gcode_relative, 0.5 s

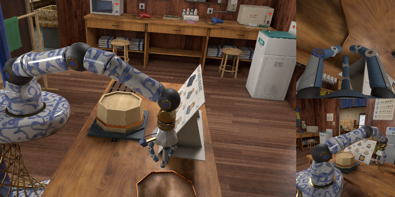R 623 -267 60, -1 2 -100, -3 100 2, 25, tips 0 -21 147, 18 10 147, -17 10 147. Base. Camera 495 -996 684, 8 89 -45, 100 -6 5

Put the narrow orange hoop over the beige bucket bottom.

G91 G1 X1.2 Y-2.7 Z-3.3 A-0.5 B0.1 C0.0 S25.6
